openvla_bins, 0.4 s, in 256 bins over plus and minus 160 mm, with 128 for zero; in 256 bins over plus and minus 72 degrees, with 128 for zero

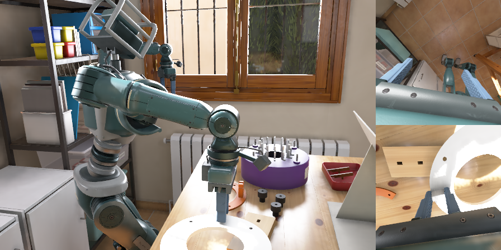R 77 194 719, 1 97 25, -25 25 -94, 27. L -102 -173 1664, 3 96 27, 48 22 -85, 110. Base. Camera 465, -3 -96 -27

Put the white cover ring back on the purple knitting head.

167 84 195 128 128 128 0 128 128 128 128 128 128 255 128 128 128
